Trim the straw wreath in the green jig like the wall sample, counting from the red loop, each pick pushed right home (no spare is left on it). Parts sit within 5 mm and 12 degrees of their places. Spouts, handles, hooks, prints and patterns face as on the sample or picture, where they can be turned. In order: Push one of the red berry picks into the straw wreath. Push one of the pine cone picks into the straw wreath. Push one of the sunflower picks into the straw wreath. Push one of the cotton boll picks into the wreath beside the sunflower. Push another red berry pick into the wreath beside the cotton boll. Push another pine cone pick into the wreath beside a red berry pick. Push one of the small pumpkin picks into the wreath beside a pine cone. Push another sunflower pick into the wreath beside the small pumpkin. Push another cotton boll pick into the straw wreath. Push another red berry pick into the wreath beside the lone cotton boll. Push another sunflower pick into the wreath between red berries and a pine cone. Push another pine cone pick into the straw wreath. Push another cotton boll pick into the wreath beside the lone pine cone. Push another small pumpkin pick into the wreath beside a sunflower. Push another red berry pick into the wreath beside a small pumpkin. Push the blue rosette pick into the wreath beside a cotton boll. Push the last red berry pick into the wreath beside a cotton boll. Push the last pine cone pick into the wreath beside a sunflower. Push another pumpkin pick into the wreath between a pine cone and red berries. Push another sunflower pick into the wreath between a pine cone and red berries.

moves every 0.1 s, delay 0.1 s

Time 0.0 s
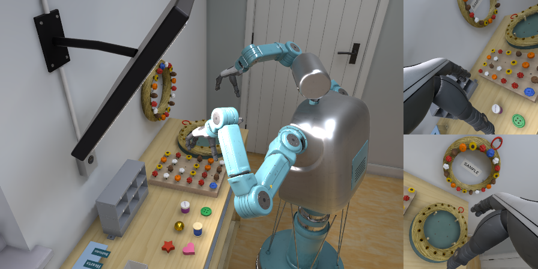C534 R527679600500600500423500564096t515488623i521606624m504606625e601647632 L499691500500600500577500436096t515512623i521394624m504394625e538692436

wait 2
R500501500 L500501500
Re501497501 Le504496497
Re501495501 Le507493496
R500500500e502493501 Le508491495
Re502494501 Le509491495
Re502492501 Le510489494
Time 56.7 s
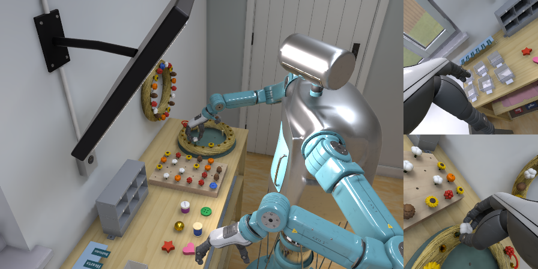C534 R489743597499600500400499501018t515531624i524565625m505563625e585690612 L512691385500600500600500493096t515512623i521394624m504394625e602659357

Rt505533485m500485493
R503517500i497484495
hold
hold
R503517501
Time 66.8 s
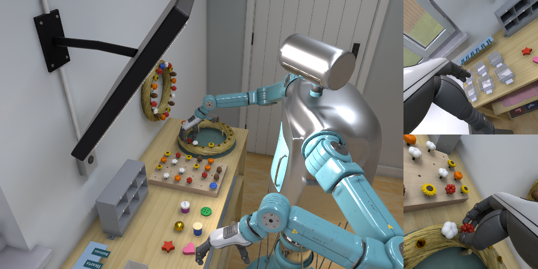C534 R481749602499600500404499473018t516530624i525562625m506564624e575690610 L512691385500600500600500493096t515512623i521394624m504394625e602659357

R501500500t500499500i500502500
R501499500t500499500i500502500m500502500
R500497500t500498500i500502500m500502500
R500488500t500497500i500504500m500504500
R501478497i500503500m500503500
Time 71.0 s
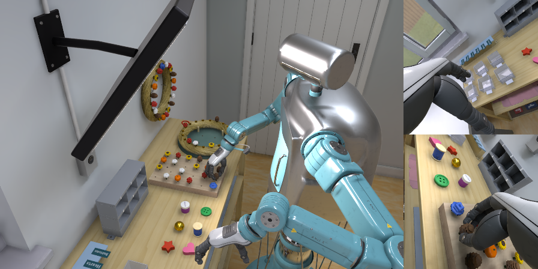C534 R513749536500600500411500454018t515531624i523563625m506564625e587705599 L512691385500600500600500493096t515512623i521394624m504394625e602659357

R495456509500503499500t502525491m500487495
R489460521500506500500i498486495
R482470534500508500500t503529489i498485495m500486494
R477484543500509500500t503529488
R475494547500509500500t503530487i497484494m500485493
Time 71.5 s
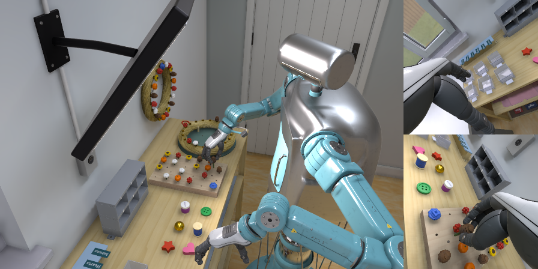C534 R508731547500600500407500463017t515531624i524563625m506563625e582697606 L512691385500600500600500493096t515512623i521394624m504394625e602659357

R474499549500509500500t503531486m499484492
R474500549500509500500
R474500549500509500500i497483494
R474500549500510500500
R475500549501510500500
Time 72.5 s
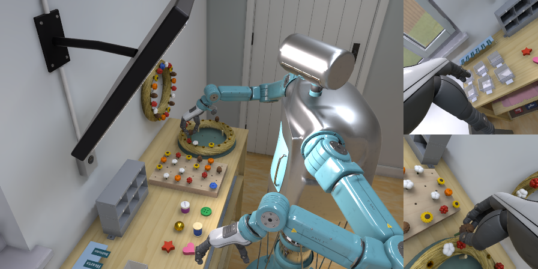C534 R481730598501600499400501495017t515532624i523563625m505563625e575687612 L512691385500600500600500493096t515512623i521394624m504394625e602659357

R484511532501505501500
R489515522
R494515512
R497511505
Rt502530487
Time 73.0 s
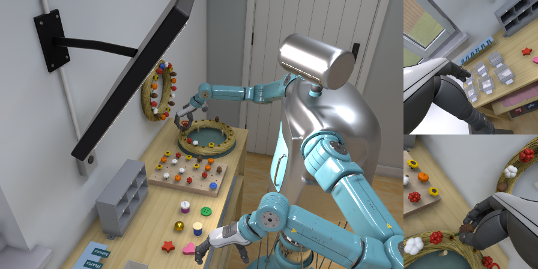C534 R475737611500600499400500500017t515532624i523563625m505563625e570689609 L512691385500600500600500493096t515512623i521394624m504394625e602659357

R500502500
hold
hold
hold
R501502499
R502505499501500500500
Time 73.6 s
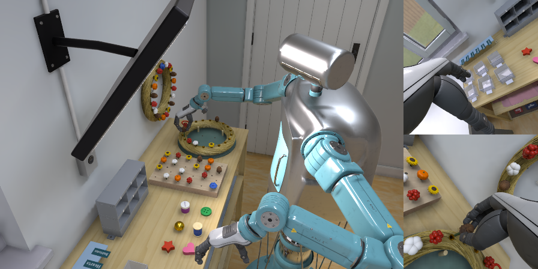C534 R474738611500600500400500500017t515532624i523563625m505563625e571689609 L512691385500600500600500493096t515512623i521394624m504394625e602659357

R501509499
R500512500
R502516500
R504519499
R504521498
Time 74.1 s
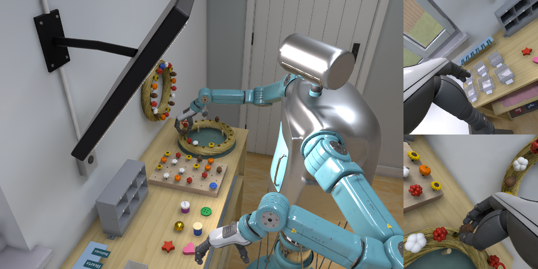C534 R475742611499600501400499500017t515531624i523563625m505563624e571691608 L512691385500600500600500493096t515512623i521394624m504394625e602659357

R504527499t504531486m500485494
R504530500500500498500
R505531500
R505530499
R505528499
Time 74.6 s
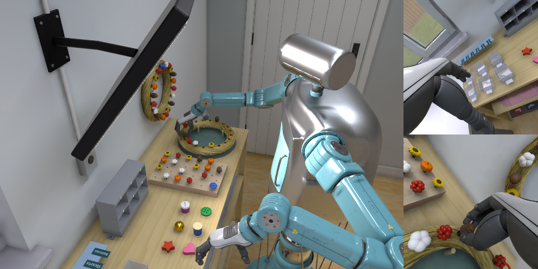C534 R475747610497600501400497501016t515532623i523563625m505563624e571693606 L512691385500600500600500493096t515512623i521394624m504394625e602659357

R505525500
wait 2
R505519500
hold
R504514500t502516495i499491497m501492497
R501506500t500499500i500499500m500499500
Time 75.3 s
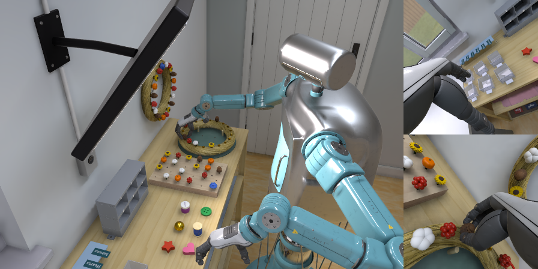C534 R475749610497600501400497501017t515532623i524563625m505564624e571693606 L512691385500600500600500493096t515512623i521394624m504394625e602659357

R500502500i500501500m500501500
R500501499t500499500i500502500
R501499499t500499500m500502500
R500498500t500498500i499502500m500502500
R500492500t500494500i499506500m500506500
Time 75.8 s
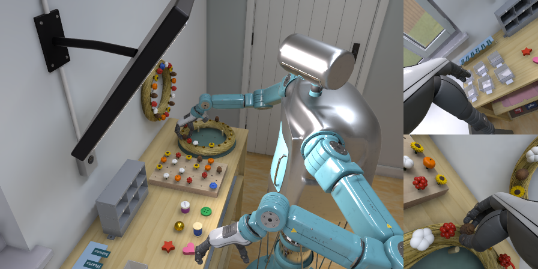C534 R475749610500600501400500500023t515528624i524566625m505566625e571693606 L512691385500600500600500493096t515512623i521394624m504394625e602659357

R500481500i500505500m501506501
R496473494t500496501m501503501
R489469482500499500500
R482475469500497500500
R476487458499496499500
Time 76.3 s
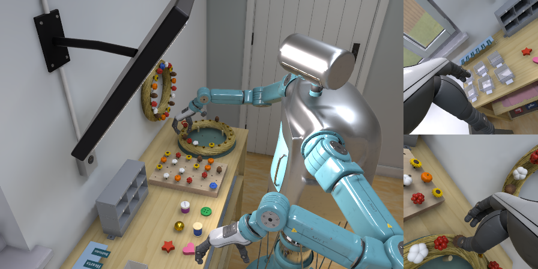C534 R471736604499600501400499499033t514523624i524571626m506571626e567691607 L512691385500600500600500493096t515512623i521394624m504394625e602659357

R473497452499496499500
R472500451500496500500
R472501451500495500500
R472502451499495500500
R476510457499496500500
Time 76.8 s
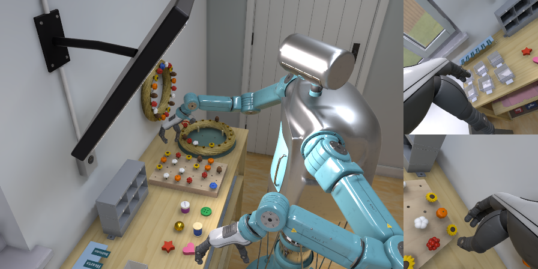C534 R457736578501600500400501490033t514523624i524571626m506571626e551694593 L512691385500600500600500493096t515512623i521394624m504394625e602659357

R481524467500497500500
R488533479500498500500
R495533491
R500526498
R501518500
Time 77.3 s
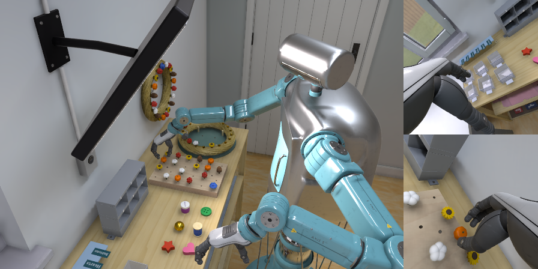C534 R451751568501600500401501487033t514523624i524571626m506571626e546697583 L512691385500600500600500493096t515512623i521394624m504394625e602659357

R500510501
hold
R500501500
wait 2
Rt501506500i500495500m501495500
hold
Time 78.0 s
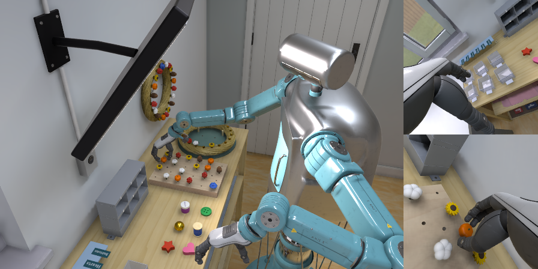C534 R451752568501600500401501487031t515524625i524570626m506570626e546697582 L512691385500600500600500493096t515512623i521394624m504394625e602659357

Rt500506500i500494500m500494500
Rt500505500i500494500m500494500
Rt500500499i500494500m500499500
R500501500t501508498i500497499m500496498
Rt502522493i499492497m499491496
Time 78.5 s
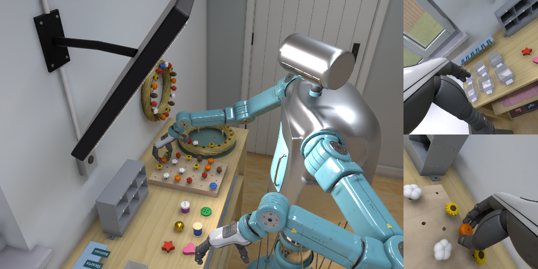C534 R451752568501600500401501487023t515527625i524564626m507565626e546697582 L512691385500600500600500493096t515512623i521394624m504394625e602659357

Rt504534487i498487494m499485493
R500500500t504535485i497484494m499484492
R500497500i497483494m499483492
R500487500t504533486
R500475501500500501500
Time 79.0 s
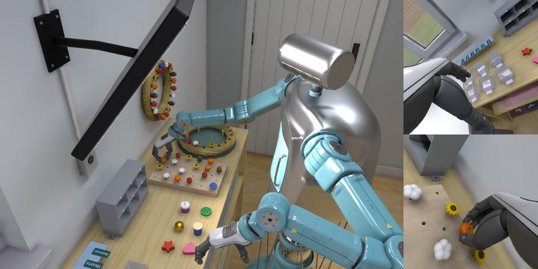C534 R451751568501600500401501487019t515530624i524564625m505565625e546697583 L512691385500600500600500493096t515512623i521394624m504394625e602659357

R502462505500503501500
R505457512500507500500
R511467528500510500500
R516483543500513500500
R520495552500514499500
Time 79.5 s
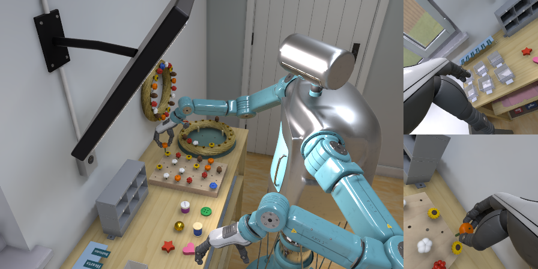C534 R455734579500600500400500501019t515530624i524564625m505565625e551694592 L512691385500600500600500493096t515512623i521394624m504394625e602659357

R521499553500514499500
R521500552500515500500
R520501552500515500500
R519501550500514500500
R518501547500512500500
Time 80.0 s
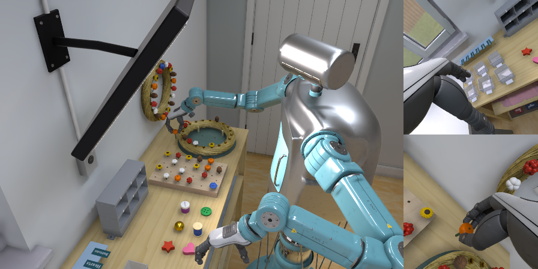C534 R466734606500600500404500527019t515530624i524564625m505565625e562693602 L512691385500600500600500493096t515512623i521394624m504394625e602659357

R515502539500508500500
R512505530501504500500
R507507518
R503507509
R501505503
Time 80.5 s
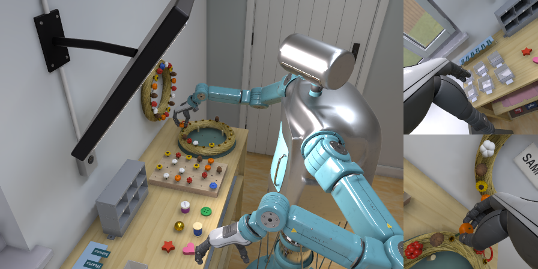C534 R471736620500600500406500534019t515530624i524564625m505565625e567691606 L512691385500600500600500493096t515512623i521394624m504394625e602659357

hold
hold
R500503498
R501507497
R501511498i497482493
R501513500
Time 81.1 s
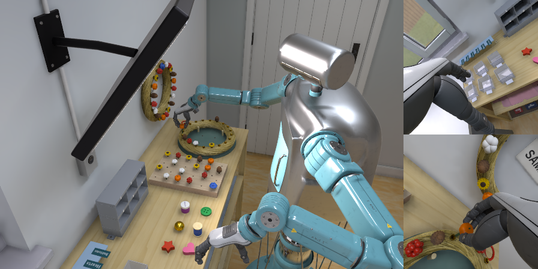C534 R472739620500600500406500534019t515530624i524564625m505565625e567692605 L512691385500600500600500493096t515512623i521394624m504394625e602659357

R502516500
R503518499
R503520499
R504525499
R504530500i497484494
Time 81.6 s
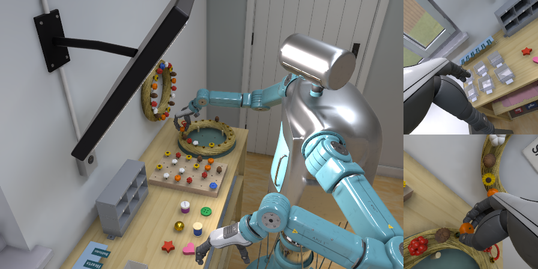C534 R472743619498600501406498534018t515530624i524563625m505564624e568694604 L512691384500600500600500493096t515512623i521394624m504394625e602659357

R504532500
R504531500
R505529500
R505526500
hold
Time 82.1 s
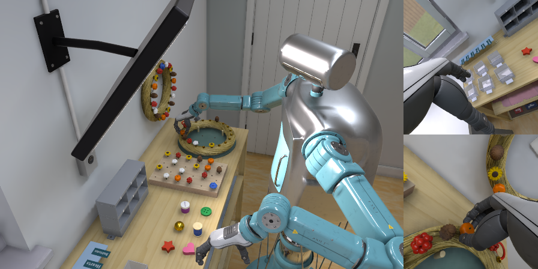C534 R472749619497600501406497534018t515530624i524563625m505564624e567696602 L512691385500600500600500493096t515512623i521394624m504394625e602659357

hold
hold
R502510499t503526491i498488497m500488496
R500503500t501509498i499496499m500496499
R500501500t500499500i500500499m500500499
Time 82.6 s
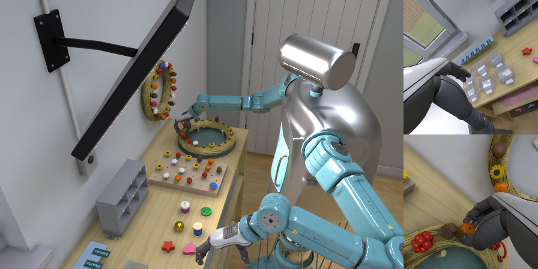C534 R472749619499600500406499534020t515529624i524564625m505564624e567695603 L512691385500600500600500493096t515512623i521394624m504394625e602659357

R500501500t500499500i500501500m500501500
R500500500t500499500i500502500m500502500
R500498499t500499500i500502500m500502500
R500489499t500494500i500505500m500505500
R499478498i500505500m501506500
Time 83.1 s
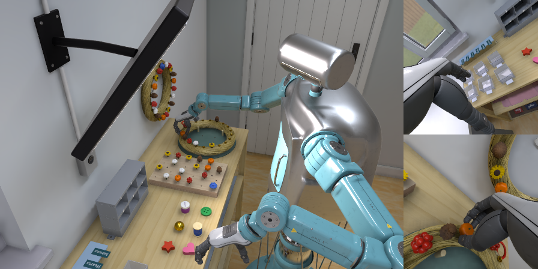C534 R472747619500600500406500534027t515526624i524567625m505568624e567695603 L512691385500600500600500493096t515512623i521394624m504394625e602659357

R495469490500497500500t500496500m501505501e497489507
R490468478500494500500m501501501
R485477465500489499500t501500500
R481488457499486499500
R479495453499485500500
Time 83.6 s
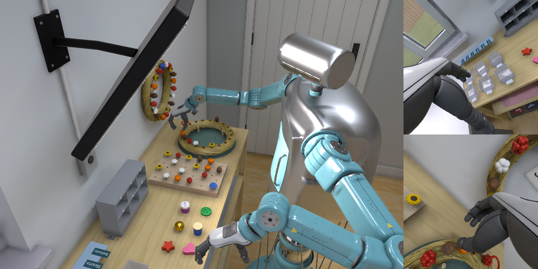C534 R466735606500600500402500521034t515522624i524571625m506571625e562692603 L512691385500600500600500493096t515512623i521394624m504394625e602659357

R479500452500484500500
R480508453500484500500
R481516457500485500500
R485526468500488500500
R491533479500492500500
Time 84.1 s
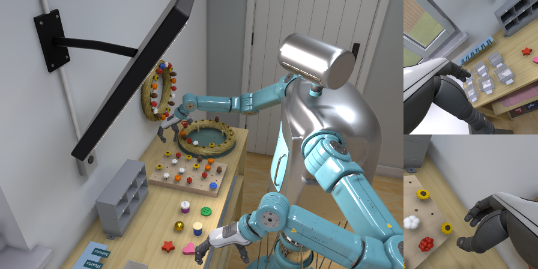C534 R456740584501600501400501494034t515522624i524571625m506571625e551694593 L512691385500600500600500493096t515512623i521394624m504394625e602659357

R496534490499496501500
R499529497
R500520500
R500512500
hold
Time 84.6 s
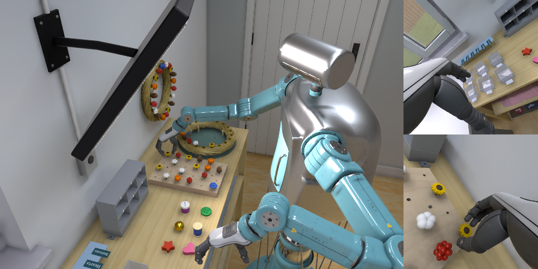C534 R455753581500600500400500491034t515522624i524571625m506571625e550697588 L512691385500600500600500493096t515512623i521394624m504394625e602659357

hold
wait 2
Rt500503500i500499501m500497500
Rt500505500i500496501m500495500
Rt500505500m500495500
R500500501t500505500i500494500m500495500
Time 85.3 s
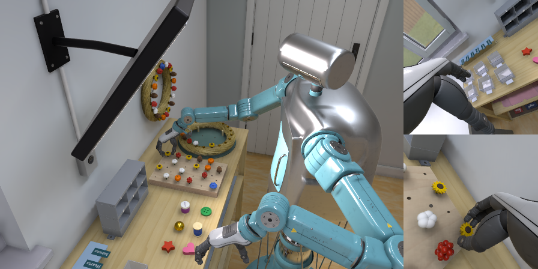C534 R455753581500600500400500491027t515526624i524568626m506567625e550697588 L512691385500600500600500493096t515512623i521394624m504394625e602659357

Rt500505500i500493500m500495500
Rt500499500i500493500m500500499
Rt500506499i499496499m500496499
Rt501521494i498491497m500491496
R500500500t502528490i497489495m500488495
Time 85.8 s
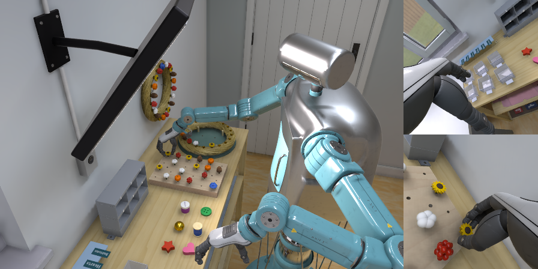C534 R455753581500600500400500491022t515527625i524563626m506565625e550697588 L512691385500600500600500493096t515512623i521394624m504394625e602659357

R500497500
R500487500t503526491i498487495m499487495
R500475501t503525492
R501462504500503500500t503525491i498486496
R503454510500507499500
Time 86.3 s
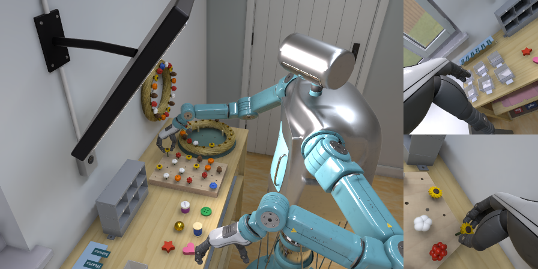C534 R455744582500600500400500492020t515529624i524564625m506565625e551695591 L512691385500600500600500493096t515512623i521394624m504394625e602659357

R509460524500510499500
R514472539500513500500
R517486549500514500500
R517494553500515500500
R517499553500515500500
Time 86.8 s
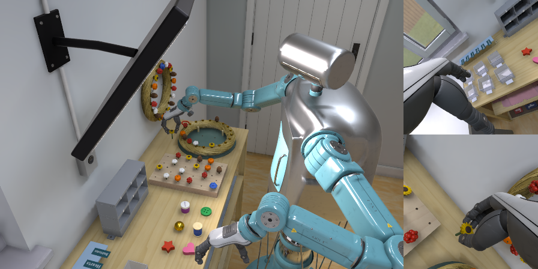C534 R462731602500600500401500515020t515529624i524564626m506565625e558691601 L512691385500600500600500493096t515512623i521394624m504394625e602659357

R517500553500514500500
R517503551500513500500
R516506547501512500500
R513511537501509500500
R509514526500505500500
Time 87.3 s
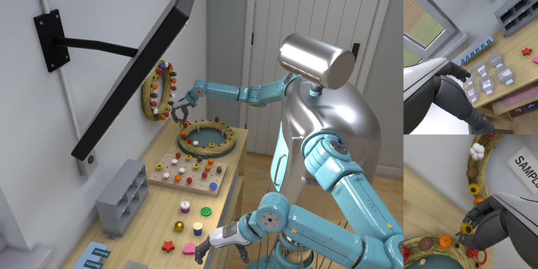C534 R470733627500600500407500537020t515529624i524564626m506565625e564689607 L512691385500600500600500493096t515512623i521394624m504394625e602659357

R505515514
R502511505
R500506501
hold
hold
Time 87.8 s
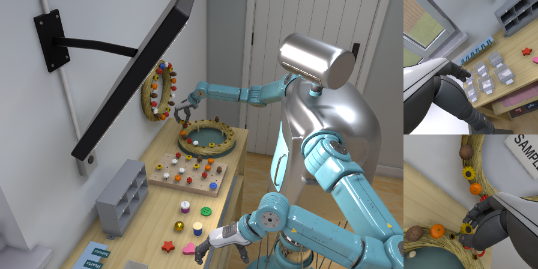C534 R472738631500600500407500538020t515529624i524564626m506565625e565689606 L512691385500600500600500493096t515512623i521394624m504394625e602659357

R500500499
hold
R500502499
R500505499
R500509499
R500511499
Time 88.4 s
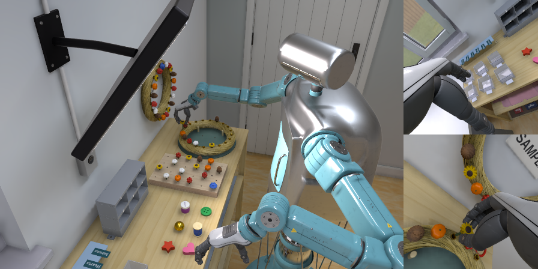C534 R472740630500600500407500538020t515529624i524564626m506565625e565690606 L512691385500600500600500493096t515512623i521394624m504394625e602659357

R501515500
R503518500
R504519499
R504523498t504527490i497485495
R504528499t503530488i497484494m500485494
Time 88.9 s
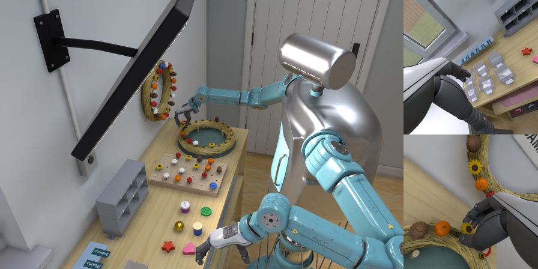C534 R472744630498600500408498538020t515529624i524563626m506564625e565692604 L512691385500600500600500493096t515512623i521394624m504394625e602659357

R504531499500500497500t504533486i497482493m500483493
R500515501t502518492
R502512499t500512495i498490496m500494498
R502514499m500497499
Rt502516492i498490497m500496499
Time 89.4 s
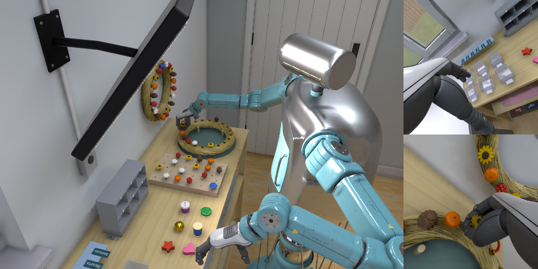C534 R472751630498600501408498538000t516547619i522553621m506549619e564694602 L512691385500600500600500493096t515512623i521394624m504394625e602659357

R503514499t503517492
hold
Rt503518491i498490497m499496498
R503513498t502514494i498492498m500497499
R501507499t501505498i499497499m500499499
R500500499t500499500i500501500m500501500
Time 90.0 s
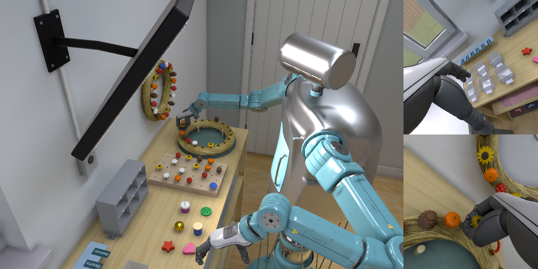C534 R472751630499600501408499538000t516546619i523553622m506549620e565694603 L512691385500600500600500493096t515512623i521394624m504394625e602659357

R499498500i500501500m500502500
R499497500t500498500i500502500m500503500
R498496500t500498500i500503501m501503501
R497495501t500492501i501507501m501510502
R497495501t499487503i501514502m501517504
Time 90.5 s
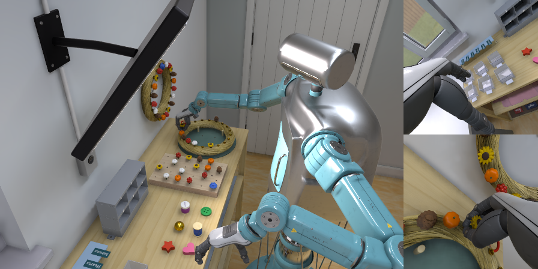C534 R472750630500600500408500538000t516542620i523557623m506553620e564693603 L512691385500600500600500493096t515512623i521394624m504394625e602659357

R497494501t499486504i501516503m501520505
R498494501t499489503i500509502m500512503
R499492501t500493502i500501501m500503502e499495505
R499491501t500496501
R499490502
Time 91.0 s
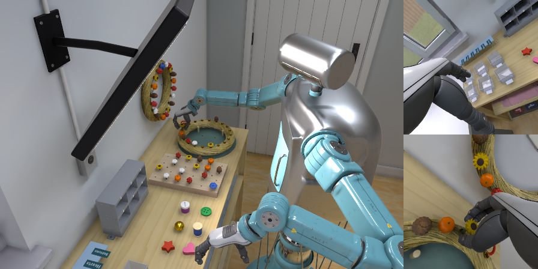C534 R471746630500600500408500538028t515526624i524569625m507570626e563691604 L512691385500600500600500493096t515512623i521394624m504394625e602659357

R499491500t500499500
R499493500t500499500
R500496500
hold
hold
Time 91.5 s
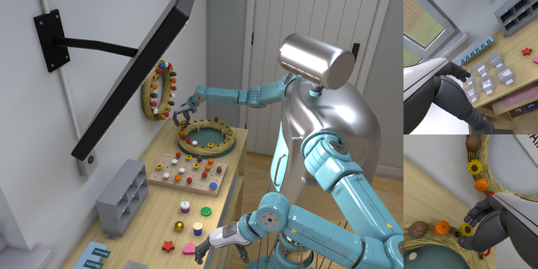C534 R471743631500600500408500538029t515525624i524569625m507569626e563690605 L512691385500600500600500493096t515512623i521394624m504394625e602659357

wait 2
Rt500502500i500497500m500496500
Rt500504500i500495500m500494500
R500500500t500504500i500495500m500494500
Rt500499500i500497500m500499499
Rt501512497i499495498m499494497
Rt502525491i498489496m499488494
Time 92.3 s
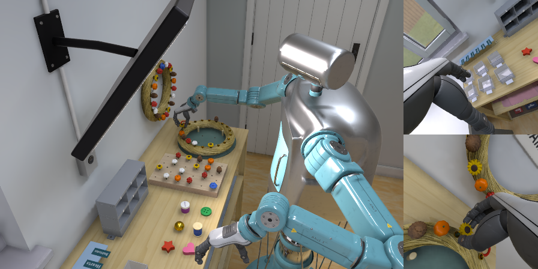C534 R471743631500600500408500538024t515526624i524565626m507565626e563690605 L512691385500600500600500493096t515512623i521394624m504394625e602659357

Rt504534486i497484494m499484493
hold
R499499500m499484493
Ri498483494
R500500499t503531487
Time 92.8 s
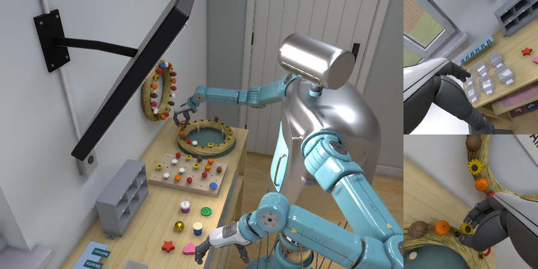C534 R470743631500600500408500538020t515529624i523564625m506564625e563690605 L512691385500600500600500493096t515512623i521394624m504394625e602659357

R501504499
R502508500
R503512500
R504516500
R503520499
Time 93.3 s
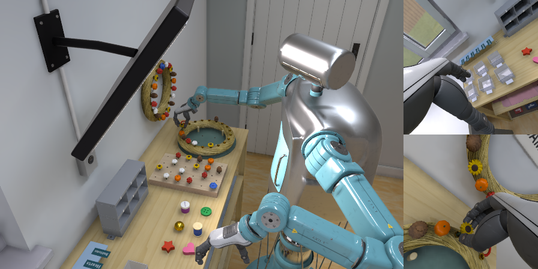C534 R471744630499600501408499538019t515530623i524564625m505564625e564691605 L512691385500600500600500493096t515512623i521394624m504394625e602659357

R503523499
R503526499
R504529499
R504531499
R505531499
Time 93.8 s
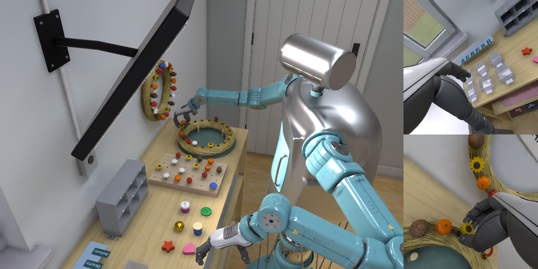C534 R470747631498600501408498538019t515529623i524564625m505563624e563692603 L512691385500600500600500493096t515512623i521394624m504394625e602659357

R505527499
hold
hold
hold
R505521499
R506522499
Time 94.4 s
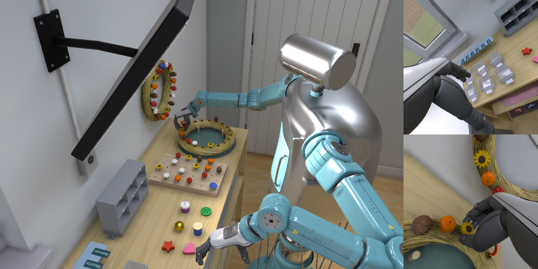C534 R471749631498600501408497538019t515529623i524564625m505563624e563692603 L512691385500600500600500493096t515512623i521394624m504394625e602659357

hold
hold
R505520499
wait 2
R506521499
R506522498
R506522498
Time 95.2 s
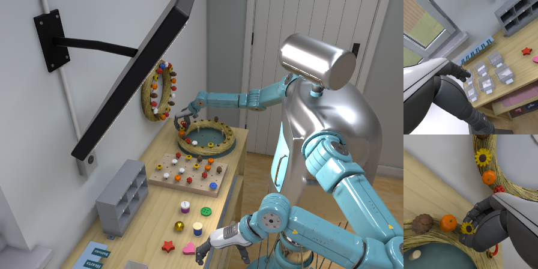C534 R471750631497600501408497538019t515529623i524564625m505564624e563693603 L512691385500600500600500493096t515512623i521394624m504394625e602659357

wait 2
R503512499t502517495i499492498m500492497
R500504500t501500500i500499500m500499500
R500502500t500499500i500501500m500501500
R500501500t500499500i500502500
Rt500499500i500502500m500502500
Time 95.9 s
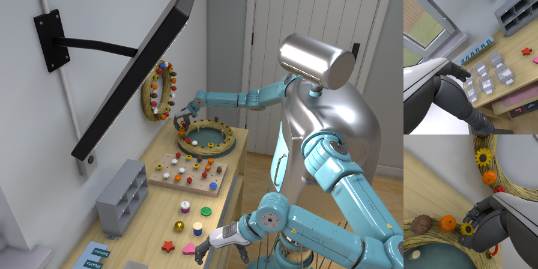C534 R471750631500600500408500538023t515527624i525565625m505565624e562692603 L512691385500600500600500493096t515512623i521394624m504394625e602659357

R500498500t500498500i500502500m500502500
R500488500t500497500i500504500m500504500
R500477497i500503500
R499474482t500498500m500502500
R497479465500499500500i499501500
